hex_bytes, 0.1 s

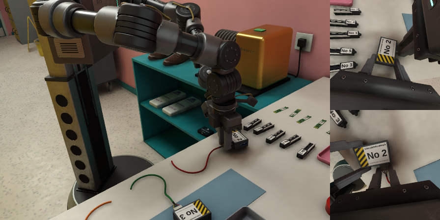R 145 514 714, 4 100 1, 36 -1 -93, 21. L 173 516 775, 25 71 -66, -94 1 -34, 49. Camera 542, -4 47 88, 100 8 0

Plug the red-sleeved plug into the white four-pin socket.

8288018037F48177DEFF2800800800800800800A39
